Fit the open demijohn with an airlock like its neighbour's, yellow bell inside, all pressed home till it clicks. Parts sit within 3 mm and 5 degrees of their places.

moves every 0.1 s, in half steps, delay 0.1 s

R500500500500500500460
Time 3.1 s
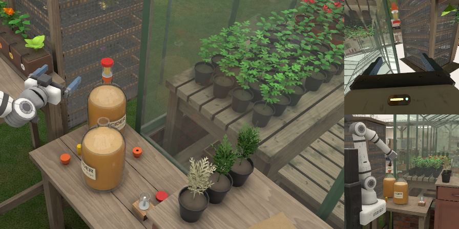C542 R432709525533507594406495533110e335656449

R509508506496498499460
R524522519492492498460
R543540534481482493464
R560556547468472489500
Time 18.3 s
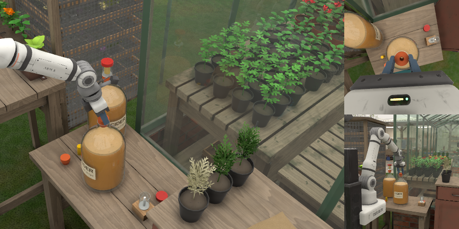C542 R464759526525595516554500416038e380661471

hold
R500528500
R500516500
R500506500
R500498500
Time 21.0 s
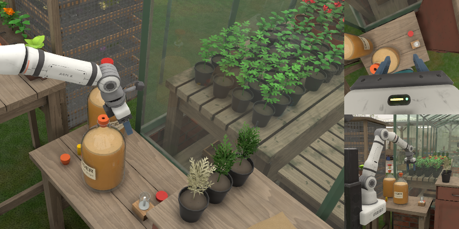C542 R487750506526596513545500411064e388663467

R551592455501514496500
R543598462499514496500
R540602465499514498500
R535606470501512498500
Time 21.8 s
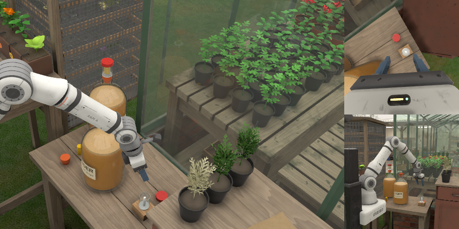C542 R504790491531595509528500404064e413678468

R516600488501508498500
R510578492501506498500
R503554495
R501526498
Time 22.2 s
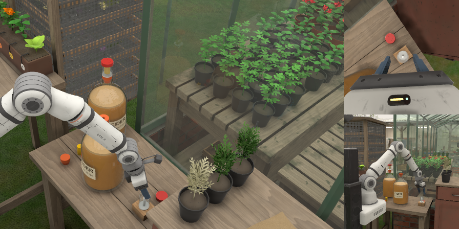C542 R508812488533594507522500402064e425689469

R500510500
R500500500
hold
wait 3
R500514500
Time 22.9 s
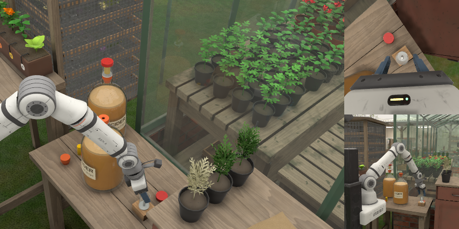C542 R508814488533594507522500402064e425690469

R501530498
R502542499
R502542501
R500536500
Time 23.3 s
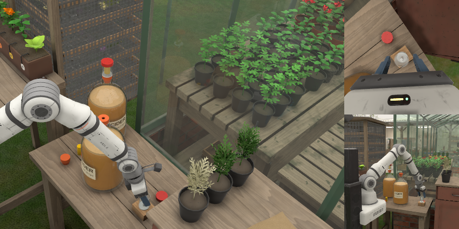C542 R508820487533594507522500402064e428693469

R500524500500500500460
R500512500
R498506499
hold
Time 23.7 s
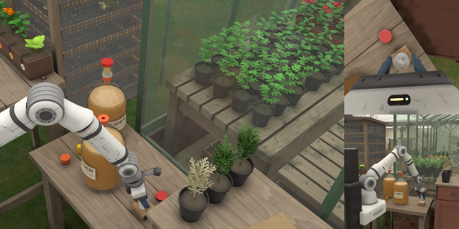C542 R508825487533594507522500402050e430696470

hold
hold
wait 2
R500474500
R500448500
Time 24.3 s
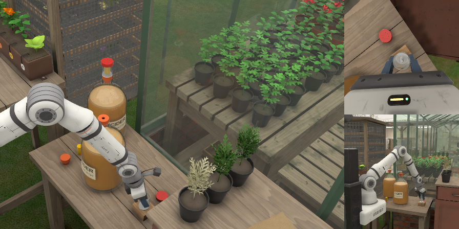C542 R508825487533594507522500402040e430696470

R498414501
R493398504500498500500
R486388515500494500500
R475388523500492500500
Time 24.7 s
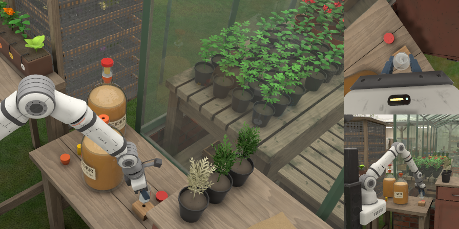C542 R507810488533594508522500402040e423688469

R467392531499490502500
R462394534499488502500
R462396535500486500500
R461396537500486500500
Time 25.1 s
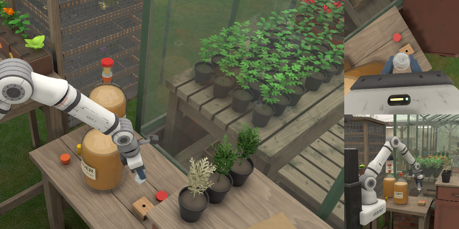C542 R501788493532594509529500404040e410676468

R462394535500486500500
R465392532500486500500
R465392530500486500500
R464394534502486501500
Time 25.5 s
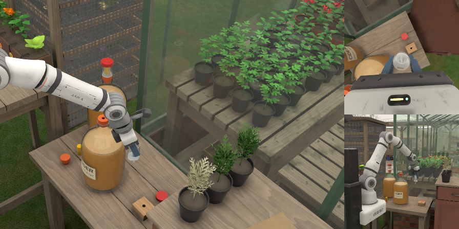C542 R494766500531594512538499407040e396667467

R456400540502486501500
R449408546499486502500
R438420556500488500500
R429436564500488500500
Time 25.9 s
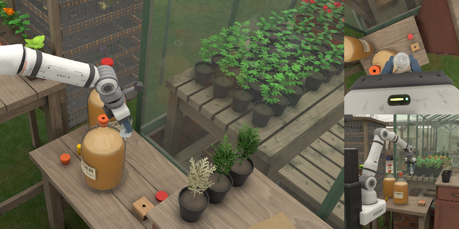C542 R485745508530594516547500412040e384661466

R423458567500490500500
R425476567499492502500
R440494555499494502500
R459506537
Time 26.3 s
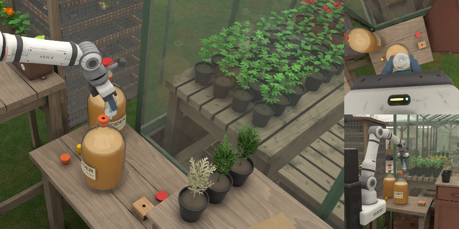C542 R470736522529594517553499415040e374658466

R481508518502498501500
hold
hold
hold
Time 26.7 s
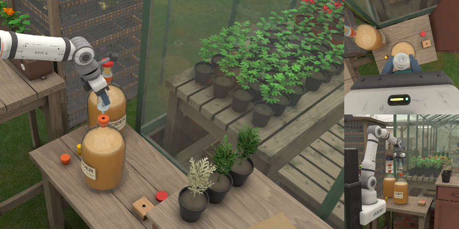C542 R465736527528594518554500416040e371658466

hold
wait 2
R500514500
R501526498
R501530498
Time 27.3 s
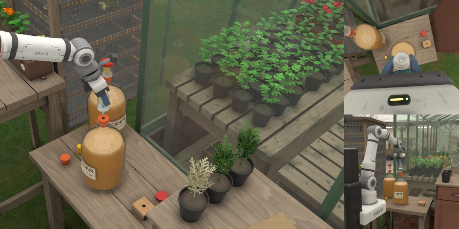C542 R465738527528594518554500416040e372658466

R500522500
R500518500
R500516500
R500510500
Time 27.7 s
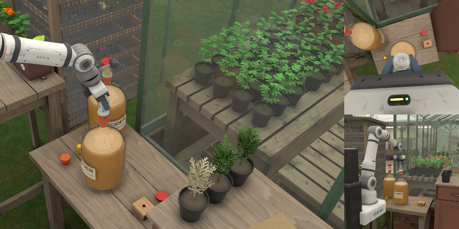C542 R465743527528594518554500416040e373658467

hold
hold
hold
R500510500
R500522500
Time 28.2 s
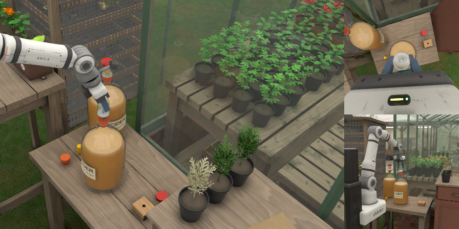C542 R465744527528594518554500416040e373658467

R500528500
R500524500
R500520500
R500518500
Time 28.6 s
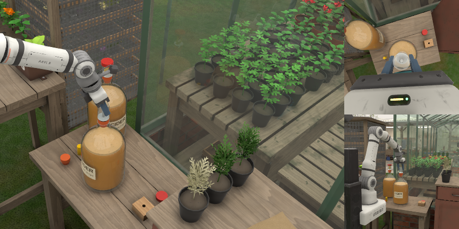C542 R465749527528594518554500416040e374659468

R500520500
R500526500
R500530500
R500534500
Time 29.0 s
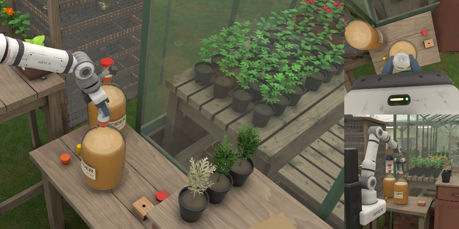C542 R465749527529594519554500416040e375659468

hold
hold
R500524500
R500514500
R500506500
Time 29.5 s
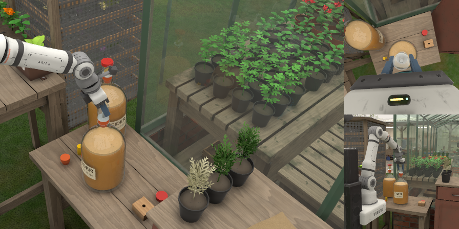C542 R465749527529594519554500416040e375659468

R500500500
R500498500
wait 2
R500498500500500500517
hold
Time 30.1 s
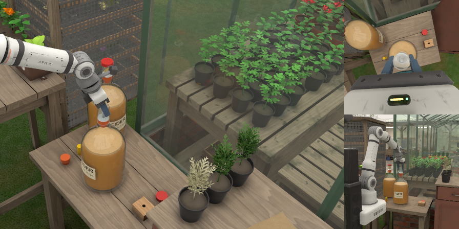C542 R465749527529594518554500416040e375659468

hold
hold
hold
hold
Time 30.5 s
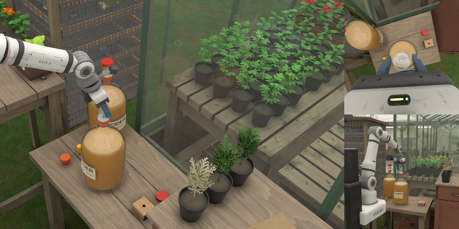C542 R465749527529594518554500416057e375659468

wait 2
R498474499
R498448499
R492422506
R483418516
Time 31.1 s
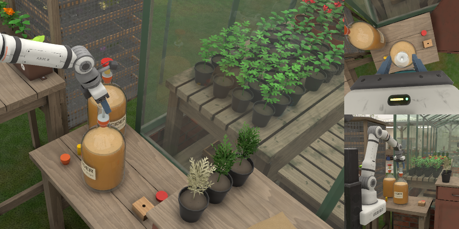C542 R464740527529594518554500416057e372658467

R465424538499502502500
R446442558499504502500
R431478573499504502500
R426516578500504500488
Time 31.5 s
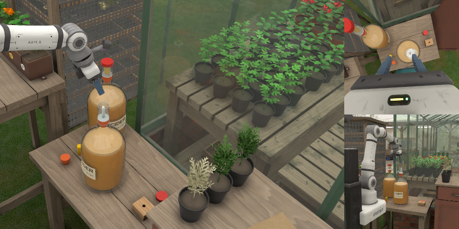C542 R456729536528594517553500415057e368657466

R432552571499506502500
R440576563499506502500
R451592553499506502500
R457602545499506502500
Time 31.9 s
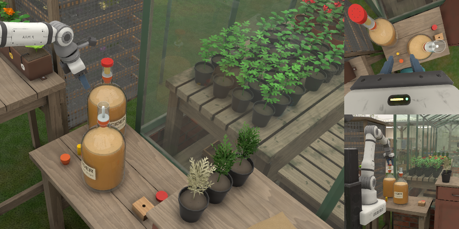C542 R443740550528595516549500413045e367658471

R466608535499506502500
R474612528499506502500
R478614521501506502500
R484616514502508501500
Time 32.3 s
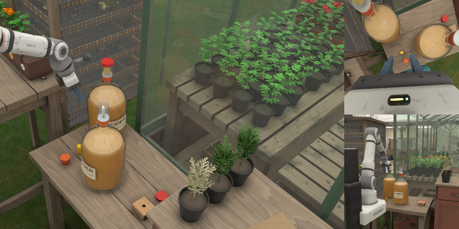C542 R436762557528595514545500411045e371660480

R490618508500508500500
R495618505499506502500
R499618502499506502500
R503618497499506502500
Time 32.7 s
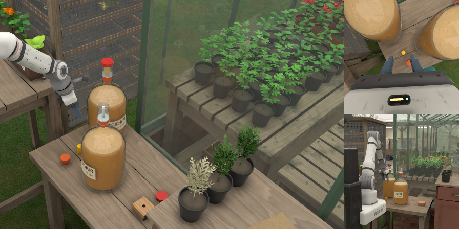C542 R434789558528595512540500408045e379668494

R503618495500506500500
R506616493500506500500
R505614495
R505606497500504500500
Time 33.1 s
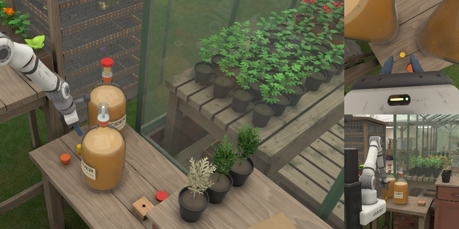C542 R435810557528595511537500407045e386676504

R502584499
R501558498
R501528498
hold
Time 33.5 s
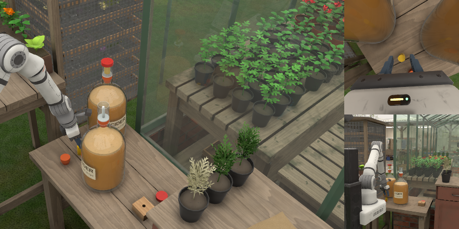C542 R435827557528595511536500407045e393687513

R500500500
hold
hold
hold
